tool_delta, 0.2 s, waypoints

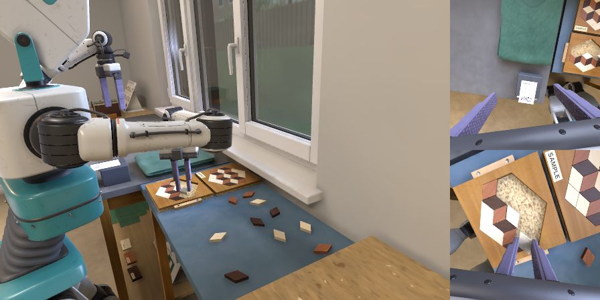R -178 457 938, 0 100 0, 100 0 -5, 28. L -473 189 1205, 0 100 0, 69 0 -72, 128. Base. Camera 505, -2 33 94, 100 6 0

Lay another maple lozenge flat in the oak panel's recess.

R505495502500500501472 L500500500 B500500500
